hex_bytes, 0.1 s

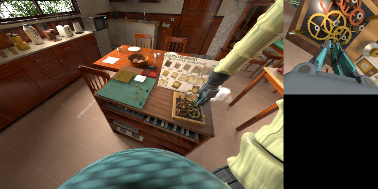R 412 515 426, -1 100 -1, -1 1 100, 12. Base. Camera 607, 0 71 70, 100 0 0

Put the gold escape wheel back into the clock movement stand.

7FC80081F800800800ECE800800800
